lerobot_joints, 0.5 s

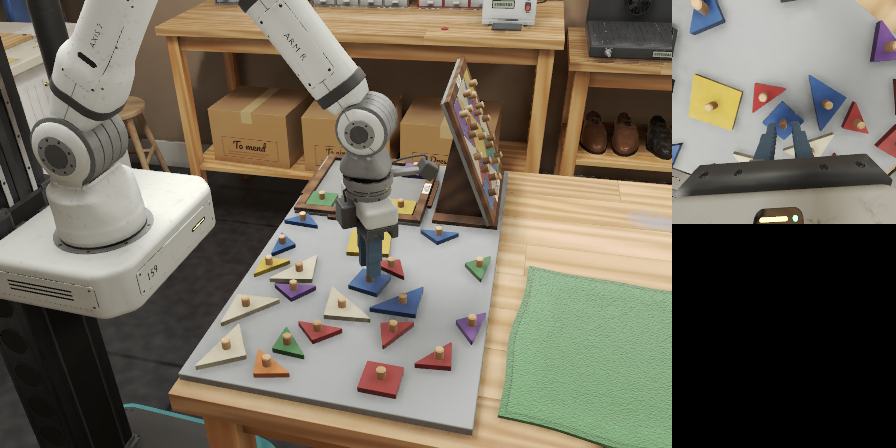R joints -1 27 116 0 37 -35, 530 4 953, 0 0 -100, 59 -81 0, 22. Torso joints 538. Base. Camera 752 -755 1504, -29 80 -52, 95 31 -5
{"j1.pos": -0.5, "j2.pos": 27.0, "j3.pos": 115.8, "j4.pos": -0.2, "j5.pos": 37.2, "j6.pos": -35.5, "grip.pos": 20, "t1.pos": 538.3, "forward.pos": 0.0, "left.pos": 0.0, "turn_left.pos": 0.0}

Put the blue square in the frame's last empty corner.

{"j1.pos": -0.6, "j2.pos": 28.7, "j3.pos": 116.3, "j4.pos": -0.2, "j5.pos": 35.0, "j6.pos": -35.4, "grip.pos": 20, "t1.pos": 538.3, "forward.pos": 0.1, "left.pos": 0.0, "turn_left.pos": 0.0}
